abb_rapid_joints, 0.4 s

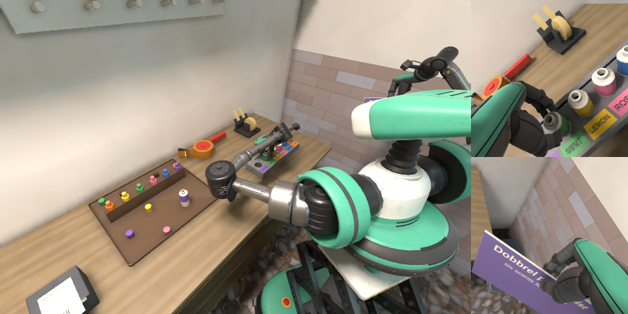R joints 130 87 -73 117 -95 106 -136, 395 -394 342, 0 0 -100, 94 -33 0, 0, tips 16 39 124, 23 52 126, 6 52 125, -10 43 56, -22 42 51. L joints 86 46 -79 117 45 -88 86, 532 114 79, 4 -7 -100, -96 -27 -2, 27, tips 15 -24 125, 24 -66 126, 6 -65 125, -10 -43 56, -22 -42 51. Torso joints 211. Base. Camera -177 538 717, 72 -27 -63, -34 -94 2
T_ROB_R: MoveAbsJ [129.9,87.0,-73.1,117.1,-95.3,106.5,-136.1], vmax, fine, tool0;
T_ROB_R: g_MoveTo 0.0;
T_ROB_R: Set_thumb [15.5,39.0,124.2];
T_ROB_R: Set_index [23.1,52.5,126.0];
T_ROB_R: Set_middle [6.4,51.9,125.3];
T_ROB_R: Set_ring [-10.1,43.1,55.9];
T_ROB_R: Set_little [-21.8,41.6,50.8];
T_ROB_L: MoveAbsJ [86.5,45.8,-78.8,116.5,45.0,-87.8,85.7], vmax, fine, tool0;
T_ROB_L: g_MoveTo 26.8;
T_ROB_L: Set_thumb [14.7,-23.8,124.6];
T_ROB_L: Set_index [24.1,-66.3,125.8];
T_ROB_L: Set_middle [5.8,-64.8,125.0];
T_ROB_L: Set_ring [-10.4,-43.1,56.0];
T_ROB_L: Set_little [-22.3,-42.2,50.8];
Set_torso [211.1];
Set_base [0.0,0.0,0.0];

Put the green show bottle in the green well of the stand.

T_ROB_R: MoveAbsJ [130.0,87.0,-73.1,117.1,-95.3,106.5,-136.2], vmax, fine, tool0;
T_ROB_R: Set_thumb [17.9,57.9,116.9];
T_ROB_R: Set_index [21.0,42.2,121.7];
T_ROB_R: Set_middle [5.4,42.4,120.3];
T_ROB_R: Set_ring [-10.4,42.5,56.2];
T_ROB_R: Set_little [-21.5,41.6,50.8];
T_ROB_L: MoveAbsJ [86.5,45.7,-78.7,116.5,45.1,-87.8,85.6], vmax, fine, tool0;
T_ROB_L: g_MoveTo 32.7;
T_ROB_L: Set_thumb [14.7,-21.3,124.6];
T_ROB_L: Set_index [24.3,-68.9,126.0];
T_ROB_L: Set_middle [5.8,-68.4,125.2];
T_ROB_L: Set_ring [-10.5,-43.3,55.9];
T_ROB_L: Set_little [-21.7,-41.7,50.8];
Set_base [0.0,-0.2,0.0];
